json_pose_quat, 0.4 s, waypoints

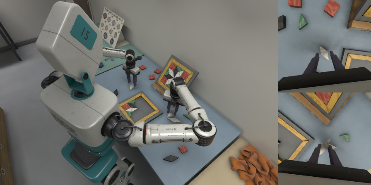R 435 -295 71, 0 0 -100, 20 -98 0, 33. L 527 96 48, 0 0 -100, -7 -100 0, 48. Camera -171 -483 927, 54 40 -74, 57 -82 -2
{"right": {"position": [0.435, -0.295, 0.071], "rotation": [0.002, 0.995, 0.102, 0.001], "gripper": 0.033}, "left": {"position": [0.527, 0.096, 0.048], "rotation": [0.001, -0.999, 0.036, -0.001], "gripper": 0.048}}

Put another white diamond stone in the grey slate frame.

{"right": {"position": [0.399, -0.149, 0.069], "rotation": [0.002, 0.994, -0.113, 0.000], "gripper": 0.028}}
